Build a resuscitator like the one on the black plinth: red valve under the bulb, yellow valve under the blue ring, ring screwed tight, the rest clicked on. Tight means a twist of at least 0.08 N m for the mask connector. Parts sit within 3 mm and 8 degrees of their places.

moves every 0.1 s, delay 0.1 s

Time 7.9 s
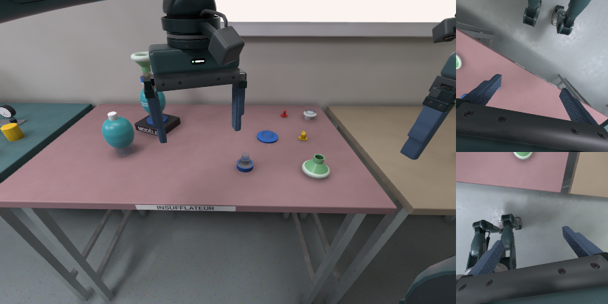C537 R579546315500600500595500531110e626513260 L490546324500600501405501468110e430505281

hold
R492503503500498506500
R480507508501496515500
R467509517502495526500
R458509524503495535500e509537514
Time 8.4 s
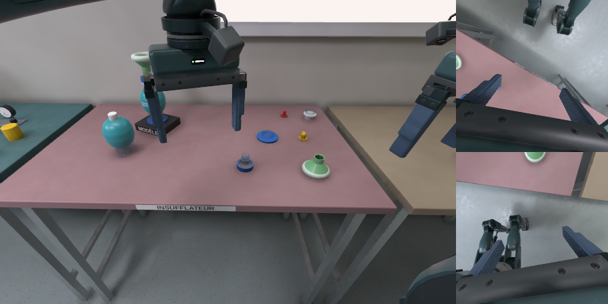C537 R574548317486599501593513534110e627517262 L490546324500600501405501468110e430505281

R457512527501497539500e506529508
R461517526497500539500
R468521518491499524500
R476524506487494503500
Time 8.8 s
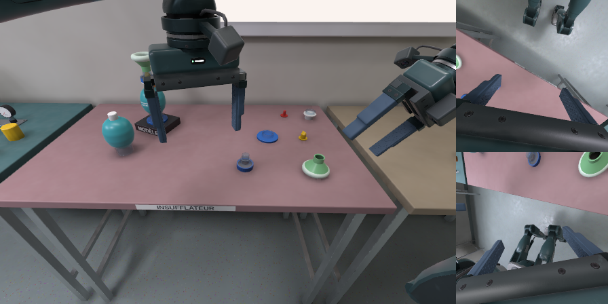C537 R557554327438578497573559536110e629529267 L490546325500600501405501468110e430505281

R483523500487492486500e481559565
R491516502491495477500e468555568
R495506506496498475500e465533558
R497501508499501478500e471510542
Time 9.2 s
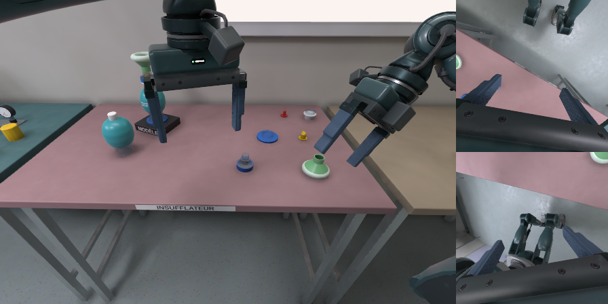C537 R551562328456588480581548534110e622549289 L490546324500600501405500468110e429505281

R497498509501503481500e480493528
R497496510502505484500e488481518
R491497514502509487500e488477516
R483500520502514490500e486482517
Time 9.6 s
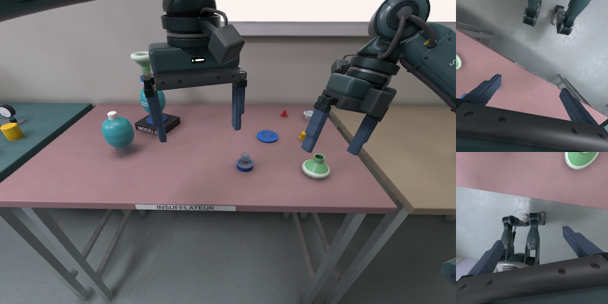C537 R550560332479596483592525529110e612548303 L490545324500600501405501468110e430505281

R477506521501515497500e486490515
R477511516498513505500e494501506
R484510510497508508500e499505501
R492505504499503506500
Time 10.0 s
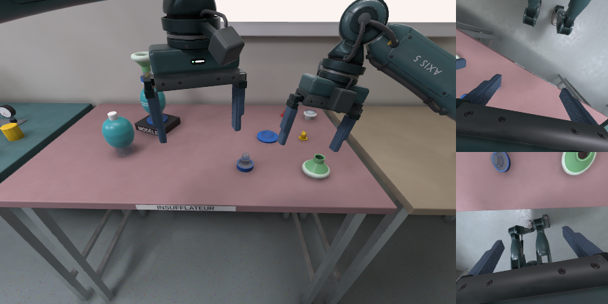C537 R541564340478597486597524510110e607544309 L490546324500600501405501468110e430505281

hold
hold
R500500500500500500500
B502499499
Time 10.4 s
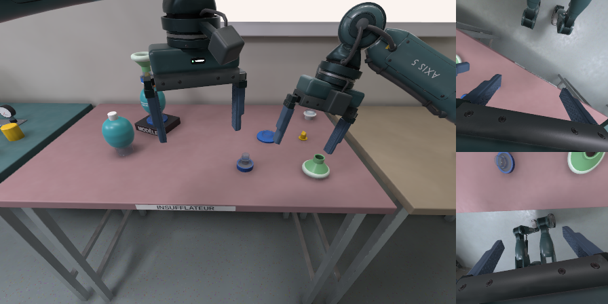C537 R540564340475596486596527509110e607545308 L490546324500600501405501468110e430505281

B509495498
B519489495
B530482493
B540477490
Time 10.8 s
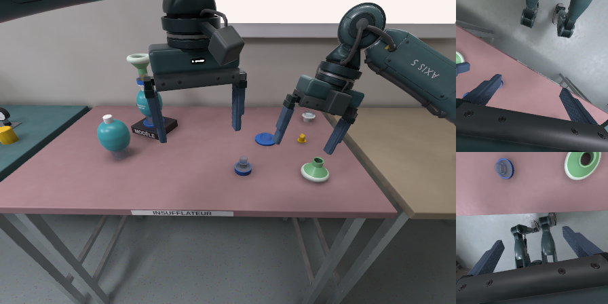C537 R540564340475596486596527509110e607545307 L490546325500600501405501468110e429505279

B547473488
B553470487
B557467486
B559465486
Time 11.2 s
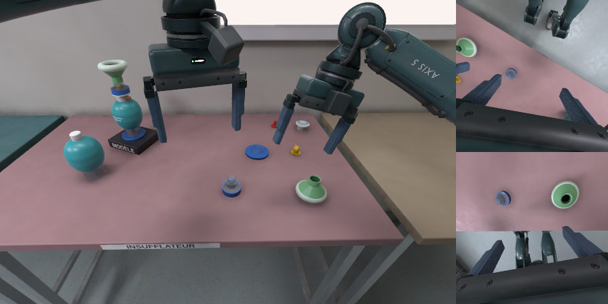C537 R540564340475596486596527509110e606545306 L490546325500600501405501468110e429505277

B559465485
B557467486
B553469486
B547472488
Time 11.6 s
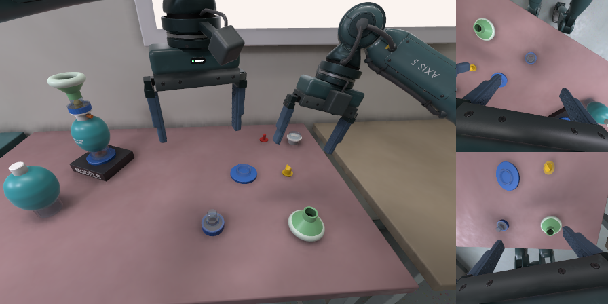C537 R540564340475596486596527509110e606545305 L490546324500600501405500468110e429505277

B540476490
B532481492
B523487494
B513493497
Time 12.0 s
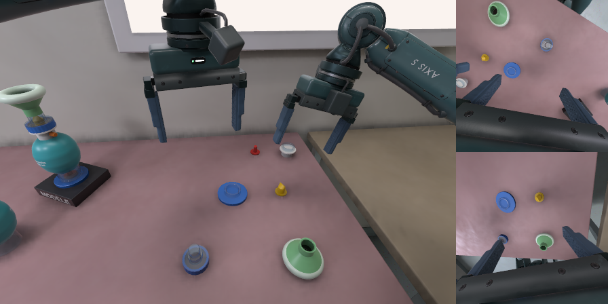C537 R540564340475596486596527509110e607545307 L490546324500600501405500468110e429505279

hold
hold
hold
hold
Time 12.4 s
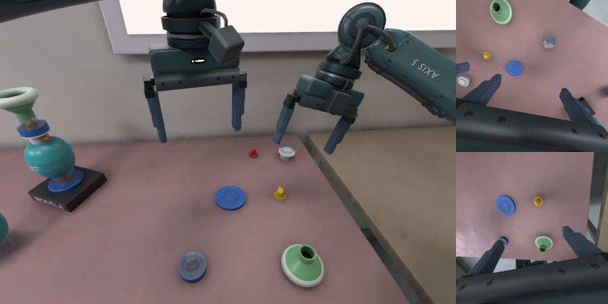C537 R540564340475596486596527509110e607545309 L490546325500600501405501468110e430505281

hold
hold
hold
R496505510501500499460 L487502497501500500460
R492511522502500497460 L471504495502499501460
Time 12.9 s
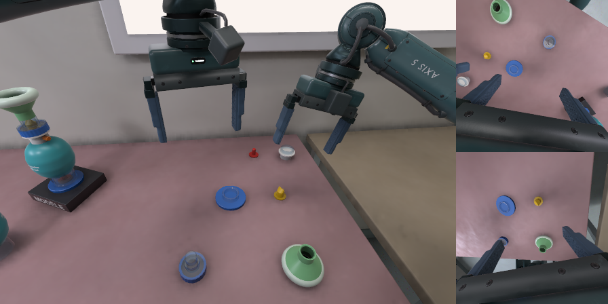C537 R540564341475596486596527509109e607545308 L489546324500600501405501468110e429505281

R485518536502500494460 L452506492502498501460
R481522547503500493460 L440508489503498502460e447503478
R479525553504499492460e462495525 L433509487503497502462e443504471
R479526554505499492460e459492524 L431508487503497502500e445507467
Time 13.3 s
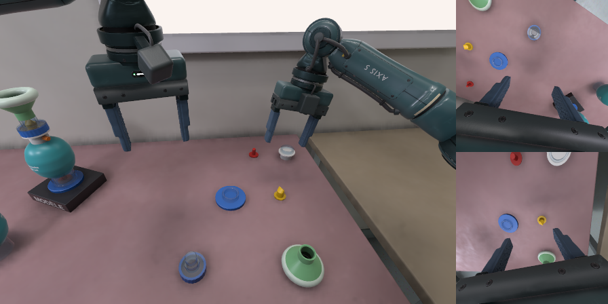C537 R533572357482598489598519510073e597546316 L468549320498600506406500466074e413506275

R480526555506500492468 L431508487503498502500e449512465
R480527556506500492500 L432509487504498502500e453514461
R480527554505500492500 L432509487504497502500e457516458
R481526548505500492500 L432508487504497502500e462517457
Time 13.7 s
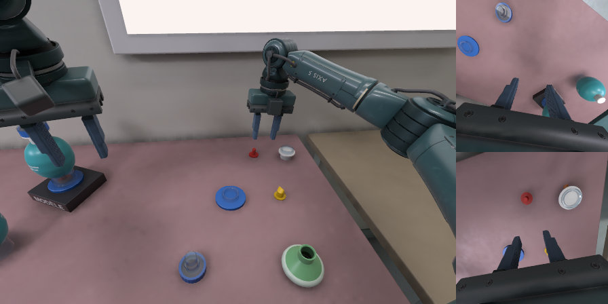C537 R525582380494600496599507511037e578544325 L440552314496599511407500462050e391511260

R487525532 L432508487503498502500e466519456
R494522516502500498500 L432508487503498502500e471520456
R500514505501500499500 L432508487504497502500e476520456
L433509487504497502500e481520457
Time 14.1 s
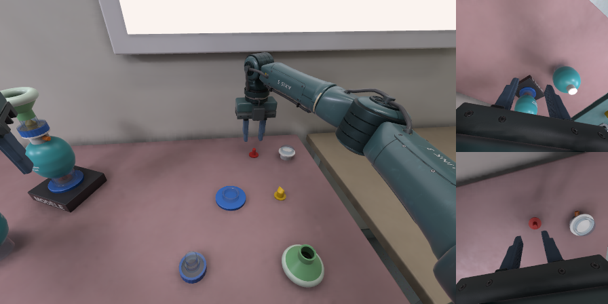C537 R521592391500600499599500511036e560545329 L411556309493598516409500459050e377519241

R500500500501500500500 L433510488504498502500e485521460
L438510489503498502500e489520465
L456514494502498502500e494513478
L476517499501499501500
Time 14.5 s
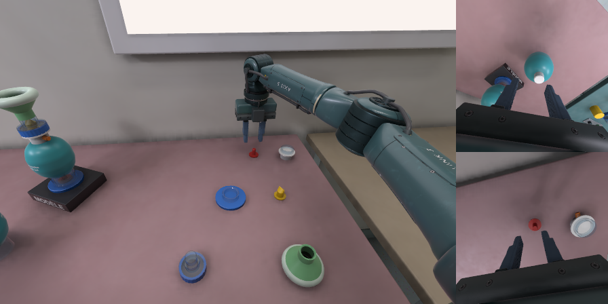C537 R521592391500600500599500511036e560546329 L385560303490597521410500456050e370527224

L491512502
L497505501
hold
L501500500
hold
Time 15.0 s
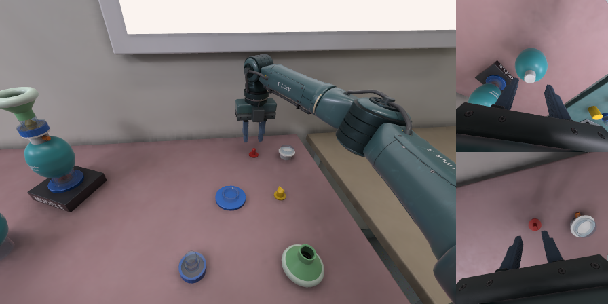C537 R521592391500600500599500511036e560546329 L381564304489597522410500456050e370530221

hold
R503511502
R506523504
R506528503
R503524501
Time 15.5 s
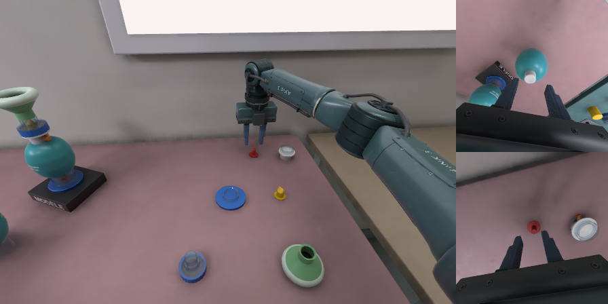C537 R522597392500600500599500511036e560548329 L381564304489597521410500456050e370529221

R501514500
hold
R500500500
hold
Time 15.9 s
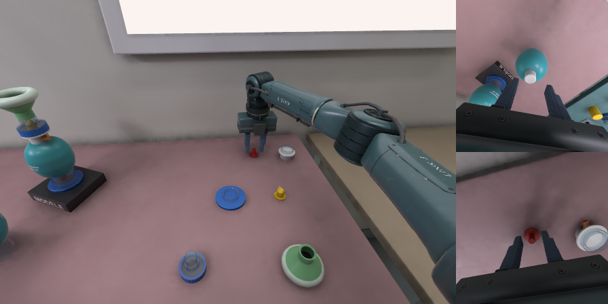C537 R522603393500600500599500511036e560551328 L381564304489597522410500456050e370529221

R500500500500500500473
hold
R500500500
hold
hold
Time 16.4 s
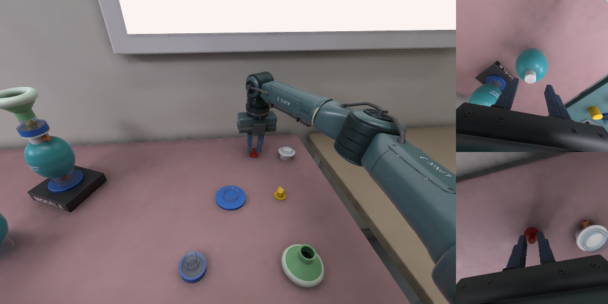C537 R523603393500600500599500511017e560551328 L381564304489597521410500456050e370529221

hold
R500498500
R500489500500500500497
R498478497
R491474481
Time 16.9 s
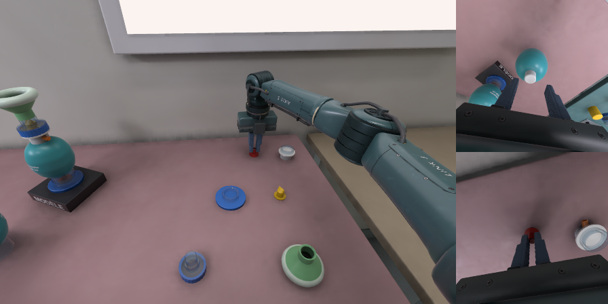C537 R523602392500600500599500511011e560550328 L381564304489597521410500456050e370529221

R484477462
R479484448
R477489443
R476492441
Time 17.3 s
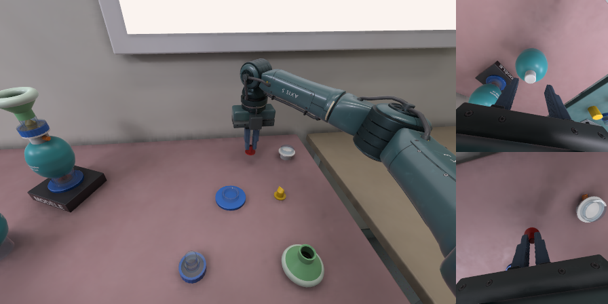C537 R517593379500600500599500511011e569548327 L381564304489597521410500456050e370529221

R475492441
R476494442
R478497447499500501500
R485505464
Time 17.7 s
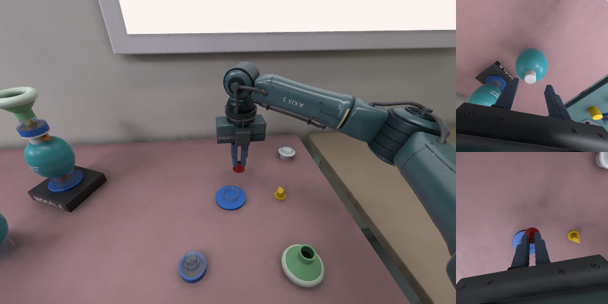C537 R507590355501600501599499511011e574549326 L381564304489597521410500456050e370529221

R492513482
R497512494
R499505498
hold
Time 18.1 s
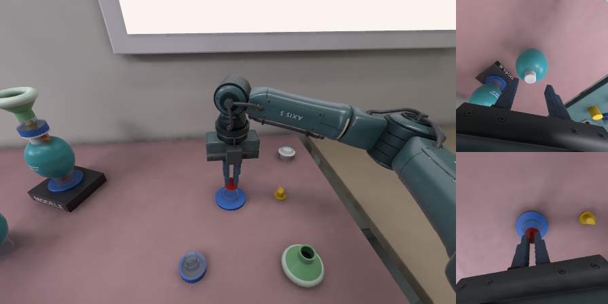C537 R504593345500600500599500511011e574551326 L381564304489597521410500456050e370529221

hold
hold
R499502500
R499504500
R500505501
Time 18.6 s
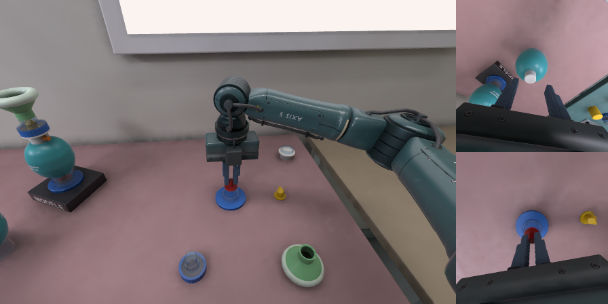C537 R503594345500600500599500511011e574551326 L381564304489597522410500456050e370529221

R500505500
R500506500
R500506500
R500505500
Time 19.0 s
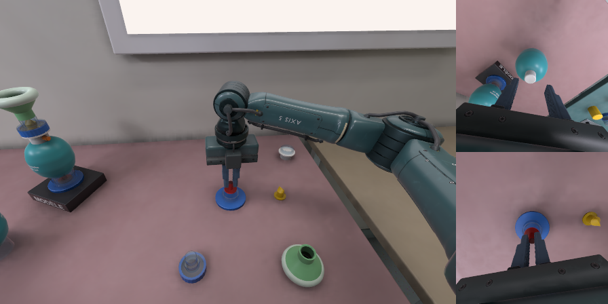C537 R503596345500600499599500511011e574552326 L381564304489597521410500456050e370529221

R500504500
R500505500
R500505500
R500505500
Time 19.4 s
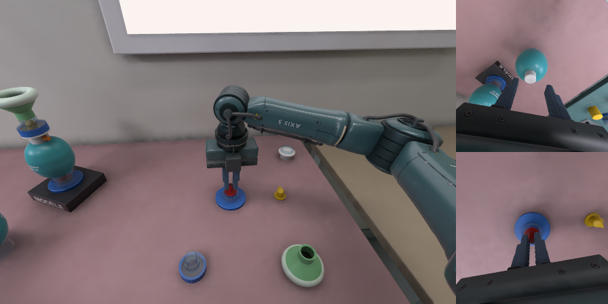C537 R503598345500600499599500511011e574553326 L381564304489597521410500456050e370529221

R500505500
R500505500
R500505500
R500505500
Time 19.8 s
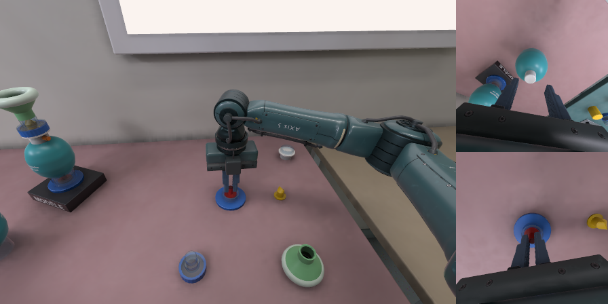C537 R503600345500600500599500511011e574554326 L381564304489597521410500456050e370529221

R500505500
R500505500
R500504500
R500504500
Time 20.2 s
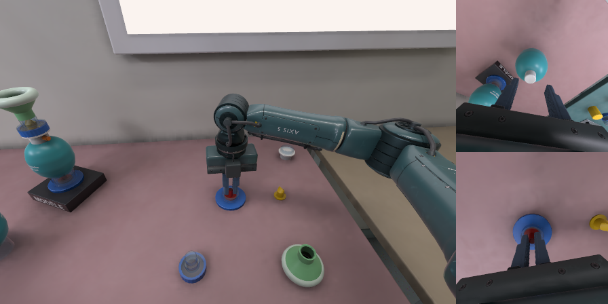C537 R503602345500600499599500511011e574555325 L381564304489597521410500456050e370529221

R500504500
R500506500
R500500500
hold
hold
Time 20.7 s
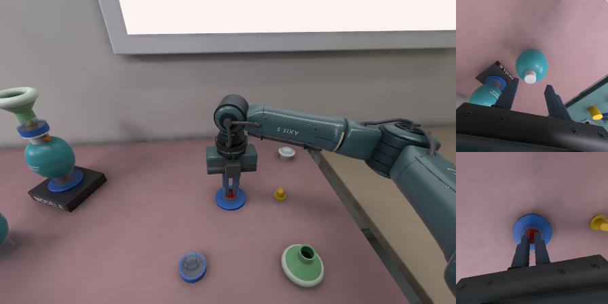C537 R503602345500600499599500511011e574555325 L381564304489597522410500456050e370529221

hold
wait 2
R500500500500500500508
hold
hold
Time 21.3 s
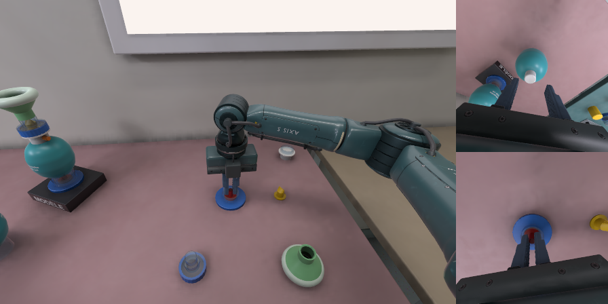C537 R503602345500600500599500511013e574555325 L381564304489597521410500456050e370529221

hold
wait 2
R500489500 L500512504
R503479502501500500540 L500523508
R515474514503500500540 L499528508
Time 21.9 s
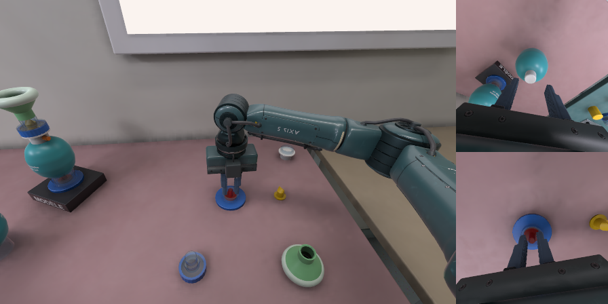C537 R503601345500600499599500511019e574555325 L381565304489597522410500456050e370530222

R530477527505500500540 L498523506
R542482537506500500538 L499514503
R546488540507500500500
R546491541507500501500
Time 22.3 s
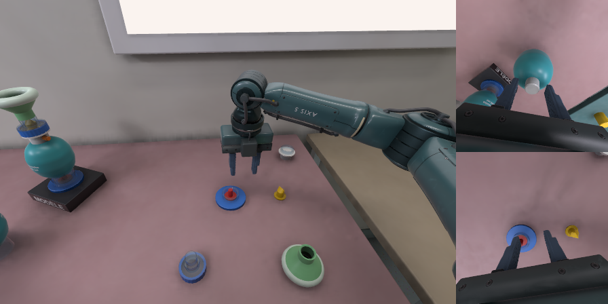C537 R514591354500600506599500511049e582550324 L381575307489597521410500456050e369532223

R546491541507500501500
R547491541507500500500
R546491541507500500500
R545492540507501500500
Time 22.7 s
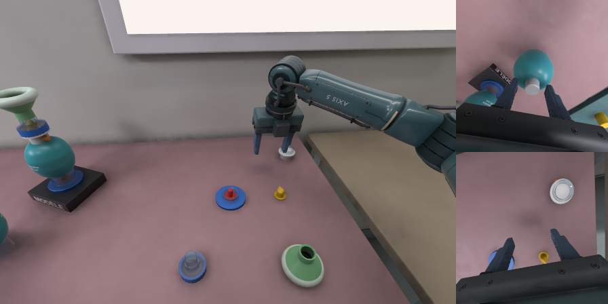C537 R533587372498599515599500512069e592548319 L381575307489597521410500456050e369532223

R541495537507501500500
R527504527505500500500
R512512515
R502511506
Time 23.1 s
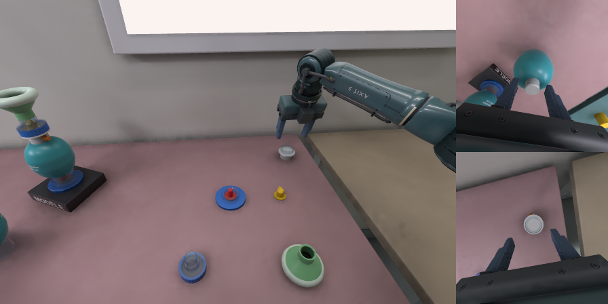C537 R549586386497597524599500511069e596547317 L381575307489597522410500456050e369532223

hold
hold
hold
hold
L500500500500500500460
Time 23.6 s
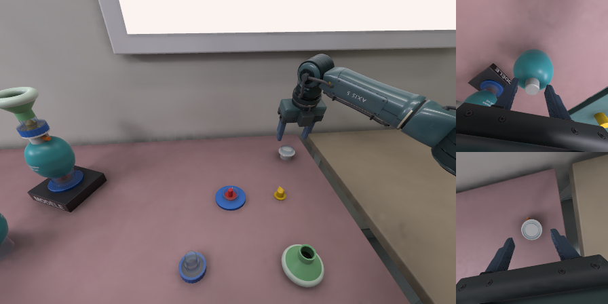C537 R549588388498597524599500511069e596548317 L381575307489597521410500456050e369532223

L500500500500500500460
L500500500500500500460
L500500500500500500464
hold
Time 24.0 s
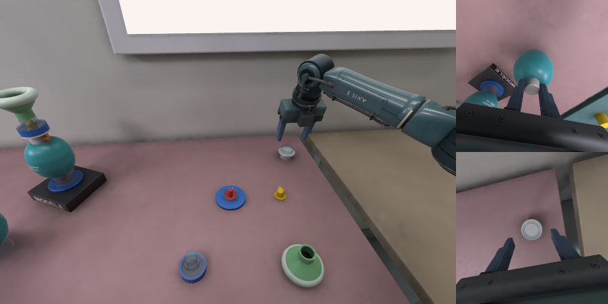C537 R549588388498597524599500511069e596548317 L381575307489597521410500456025e369532223

hold
L500498500
L502488501
L507477503
L527476509500502500500
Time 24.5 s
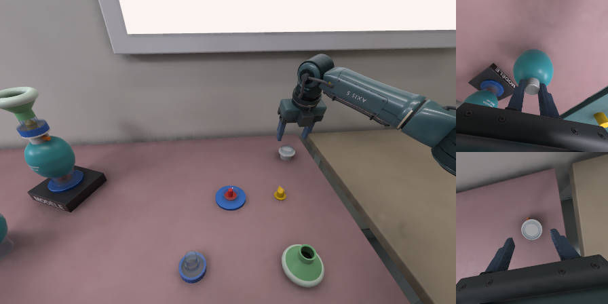C537 R549588388498597524599500511069e596548317 L381573307489597521410500456025e370532223

L548483514500503500500e508483527
L561489518500504500500e512481535
L564492519500504500500e515482539
L564495519500504500500e518485542
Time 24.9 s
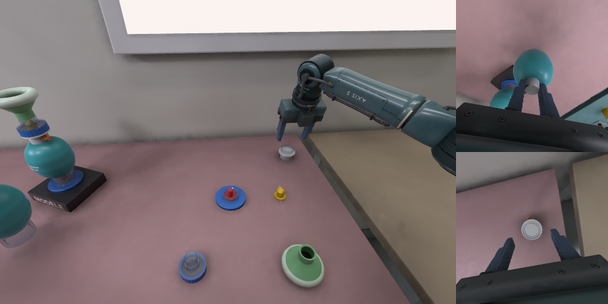C537 R549588388498597524599500511069e596548317 L398566312490597522409500459025e372526233

L564495519500504500500e522485543
L564495519500504499500e527486543
L564495519500504499500e531486542
L564494519501504500500e535488542
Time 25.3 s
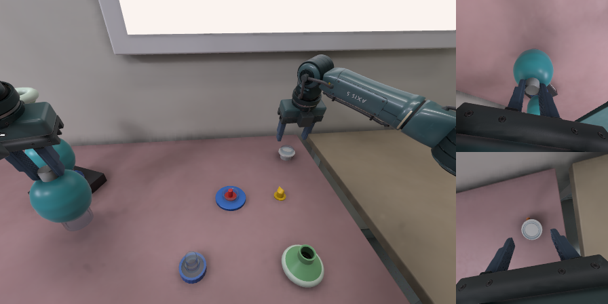C537 R549588388498597524599500511069e596548317 L424564321491597522407500464025e381519252

L564494519501504500500e539488540
L564495519500504500500e544489538
L564495519500504500500e547491535
L564494519501504500500e550493532
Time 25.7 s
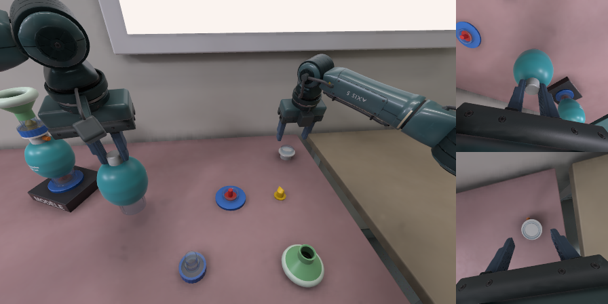C537 R549588388498597524599500511069e596548317 L451561329492597522405500469025e398514269

L564494519501504499500e553495528
L564495519501505499500e556497524
L564495519501505500500e559500521
L562495519501504500500e562502517
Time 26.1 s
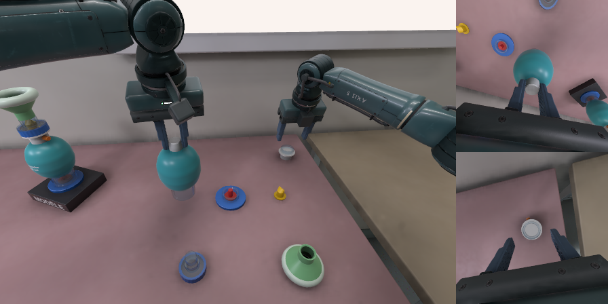C537 R549588388498597524599500511069e596548317 L478559337494597523403500475025e420512282

L558498518500503500500e560505511
L540506512500503500500e541507506
L520513506
L505510503
